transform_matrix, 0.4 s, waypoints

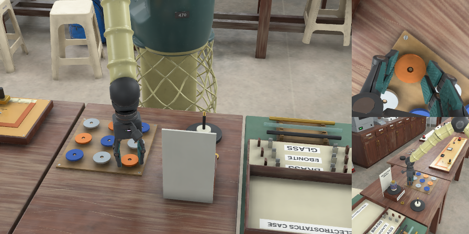R 862 -301 36, 0 0 -100, 0 -100 0, 53. Base. Camera 1991 -374 935, -82 16 -56, 19 98 0
matrix: 1.000 0.000 0.001 0.862 0.000 -1.000 -0.002 -0.301 0.001 0.002 -1.000 0.036; gripper: 0.053
base: 0.000 0.000 0.000

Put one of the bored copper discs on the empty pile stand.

matrix: 1.000 0.000 0.001 0.857 0.000 -1.000 -0.002 -0.289 0.001 0.002 -1.000 0.099; gripper: 0.045
base: 0.000 0.000 0.001
